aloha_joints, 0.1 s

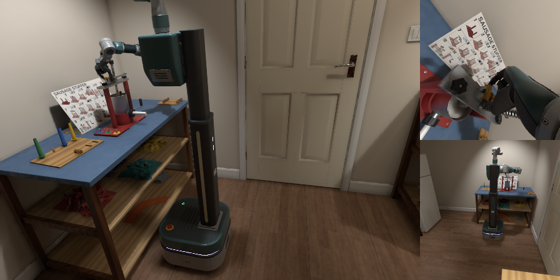R joints 78 47 -72 114 41 -102 48, 558 -198 1078, 1 -43 -90, 100 -1 1, 23, tips 16 21 124, 17 73 126, 6 45 63, -10 43 56, -22 41 51. Torso joints 742. Base. Camera -496 1119 1349, 28 -86 -43, -96 -28 -7
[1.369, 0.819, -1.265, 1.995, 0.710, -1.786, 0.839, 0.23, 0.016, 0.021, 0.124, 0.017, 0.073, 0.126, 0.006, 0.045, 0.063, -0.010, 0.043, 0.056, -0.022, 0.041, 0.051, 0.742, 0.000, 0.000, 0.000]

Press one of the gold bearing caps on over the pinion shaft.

[1.370, 0.817, -1.265, 1.994, 0.712, -1.788, 0.840, 0.25, 0.015, 0.020, 0.124, 0.016, 0.074, 0.126, 0.006, 0.045, 0.062, -0.010, 0.043, 0.055, -0.022, 0.041, 0.051, 0.742, 0.000, 0.000, 0.000]
